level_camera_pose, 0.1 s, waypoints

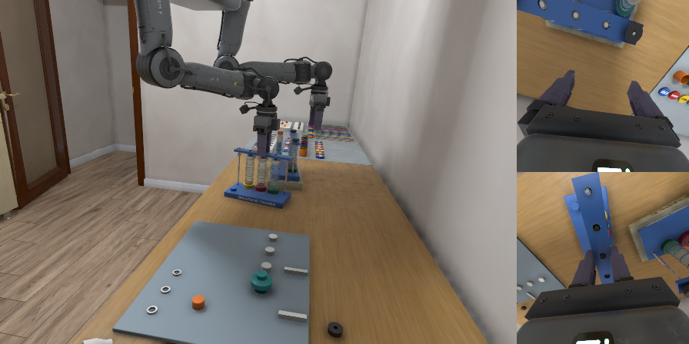R 34 268 1042, 0 100 0, 37 0 93, 29. L 243 206 1286, 0 100 0, -2 0 100, 94. Base. Camera 428, 2 31 95, 100 -6 0
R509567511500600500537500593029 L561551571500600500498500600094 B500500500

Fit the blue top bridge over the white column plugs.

R509569510499600500537500593000 L561552571500600501498499600094
